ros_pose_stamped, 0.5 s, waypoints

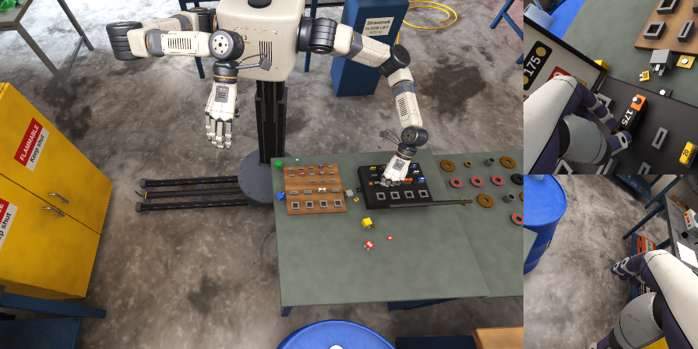R 520 18 1380, 0 0 -100, 100 0 0, 96, tips 15 -12 123, 21 106 124, 4 106 125, -13 107 122, -28 104 102. L 345 574 955, 0 1 -100, -95 32 1, 0, tips 24 -37 124, 16 -58 124, 7 -44 68, -9 -40 60, -21 -40 54. Base. Camera 1008 240 2019, -48 -14 -86, -22 98 -4
right_pose: {position: {x: 0.5203, y: 0.0184, z: 1.3798}, orientation: {x: -0.707, y: -0.707, z: 0.000, w: 0.000}}
right_gripper: {position: 0.0960}
right_thumb: {thumb_x: 0.0150, thumb_y: -0.0120, thumb_z: 0.1231}
right_index: {index_x: 0.0211, index_y: 0.1056, index_z: 0.1242}
right_middle: {middle_x: 0.0040, middle_y: 0.1063, middle_z: 0.1253}
right_ring: {ring_x: -0.0125, ring_y: 0.1067, ring_z: 0.1216}
right_little: {little_x: -0.0281, little_y: 0.1044, little_z: 0.1022}
left_pose: {position: {x: 0.3446, y: 0.5740, z: 0.9548}, orientation: {x: 0.583, y: -0.813, z: -0.004, w: 0.000}}
left_gripper: {position: 0.0000}
left_thumb: {thumb_x: 0.0245, thumb_y: -0.0372, thumb_z: 0.1242}
left_index: {index_x: 0.0162, index_y: -0.0579, index_z: 0.1240}
left_middle: {middle_x: 0.0067, middle_y: -0.0443, middle_z: 0.0679}
left_ring: {ring_x: -0.0093, ring_y: -0.0401, ring_z: 0.0596}
left_little: {little_x: -0.0213, little_y: -0.0399, little_z: 0.0540}
base: {forward: 0.0000, left: 0.0000, turn_left: 0.000}

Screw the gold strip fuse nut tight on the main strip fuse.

right_pose: {position: {x: 0.5206, y: 0.0187, z: 1.3797}, orientation: {x: -0.707, y: -0.707, z: 0.000, w: 0.000}}
left_pose: {position: {x: 0.3446, y: 0.5745, z: 0.9555}, orientation: {x: 0.794, y: -0.607, z: -0.004, w: 0.002}}
left_gripper: {position: 0.0119}
left_thumb: {thumb_x: 0.0141, thumb_y: -0.0282, thumb_z: 0.1243}
left_index: {index_x: 0.0145, index_y: -0.0648, index_z: 0.1253}
left_middle: {middle_x: 0.0062, middle_y: -0.0433, middle_z: 0.0731}
left_ring: {ring_x: -0.0104, ring_y: -0.0405, ring_z: 0.0643}
left_little: {little_x: -0.0210, little_y: -0.0390, little_z: 0.0590}
base: {forward: 0.0000, left: -0.0001, turn_left: 0.000}
